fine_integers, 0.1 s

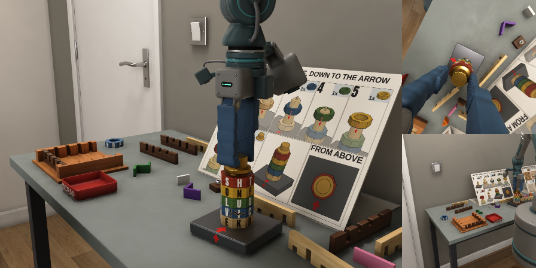R 617 -24 138, 0 -1 -100, 69 72 -1, 42. Base. Camera 421 -676 340, 18 95 -24, 98 -19 0
61716,-2351,13833,-11662,-29161,129,4188,0,0,0

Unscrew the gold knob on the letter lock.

62200,-3053,13801,-17843,-25914,104,4188,9,24,0
